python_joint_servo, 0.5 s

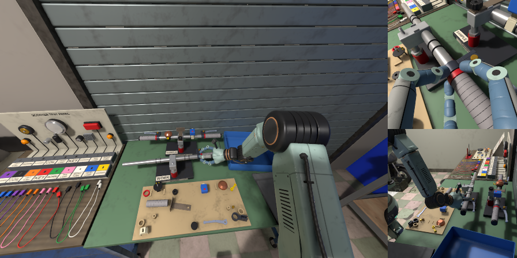R joints 7 43 105 91 61 -21, 544 150 123, 32 83 -45, 60 -55 -58, 24, tips 0 -13 142, 21 9 145, -22 6 145. Torso joints 279. Base. Camera 58 208 739, 77 -2 -64, -3 -100 0
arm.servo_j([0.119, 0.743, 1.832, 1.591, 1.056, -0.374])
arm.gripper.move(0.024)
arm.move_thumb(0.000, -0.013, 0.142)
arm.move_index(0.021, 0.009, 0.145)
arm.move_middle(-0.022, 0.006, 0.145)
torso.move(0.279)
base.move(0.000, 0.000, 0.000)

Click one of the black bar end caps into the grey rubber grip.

arm.servo_j([0.105, 0.739, 1.838, 1.604, 1.048, -0.377])
arm.gripper.move(0.008)
arm.move_thumb(0.000, -0.002, 0.136)
arm.move_index(-0.008, -0.005, 0.126)
arm.move_middle(0.012, -0.001, 0.126)
base.move(0.000, 0.000, -0.001)
